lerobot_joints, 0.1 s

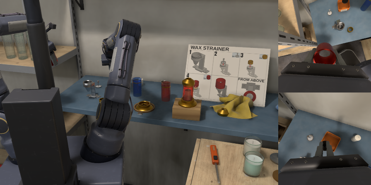R joints -9 38 2 79 145 -36 21, 662 -153 126, 55 6 -83, 11 -99 0, 10. L joints -93 10 -72 100 -14 60 165, 438 122 265, 41 -9 -91, -59 -78 -19, 58. Torso joints 515. Base. Camera -870 -295 681, 91 -1 -42, -2 -100 -3
{"right_j1.pos": -8.6, "right_j2.pos": 37.6, "right_j3.pos": 2.0, "right_j4.pos": 79.3, "right_j5.pos": 144.9, "right_j6.pos": -36.1, "right_j7.pos": 21.4, "right_grip.pos": 9, "left_j1.pos": -93.5, "left_j2.pos": 10.0, "left_j3.pos": -72.1, "left_j4.pos": 99.9, "left_j5.pos": -14.4, "left_j6.pos": 59.8, "left_j7.pos": 164.9, "left_grip.pos": 53, "t1.pos": 514.7, "forward.pos": 0.0, "left.pos": 0.0, "turn_left.pos": 0.0}

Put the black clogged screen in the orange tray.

{"right_j1.pos": -4.7, "right_j2.pos": 41.7, "right_j3.pos": 3.9, "right_j4.pos": 76.3, "right_j5.pos": 140.6, "right_j6.pos": -34.4, "right_j7.pos": 24.5, "right_grip.pos": 0, "left_j1.pos": -93.5, "left_j2.pos": 10.0, "left_j3.pos": -72.1, "left_j4.pos": 99.9, "left_j5.pos": -14.5, "left_j6.pos": 59.8, "left_j7.pos": 165.0, "left_grip.pos": 44, "t1.pos": 515.1, "forward.pos": 0.0, "left.pos": 0.0, "turn_left.pos": 0.0}
